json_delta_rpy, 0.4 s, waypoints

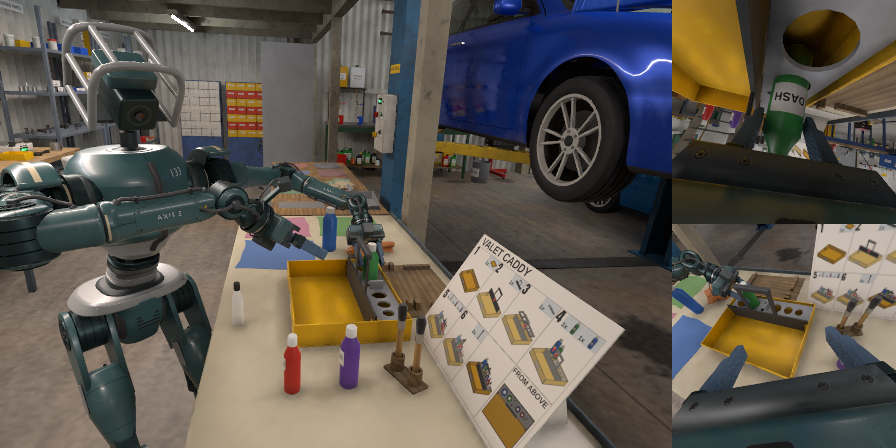R 469 149 270, 18 79 -58, 98 -22 0, 110. L 414 497 103, 63 -47 -62, 60 80 0, 55. Base. Camera 1032 -444 588, -60 74 -31, 77 64 4

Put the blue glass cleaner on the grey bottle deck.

{"left": {"position": {"x": -104.4, "y": 69.9, "z": 85.4}, "rotation": {"roll": 10.2, "pitch": 13.6, "yaw": 0.0}}, "base": {"forward": 0.1, "left": 0.0, "turn_left": 0.0}}
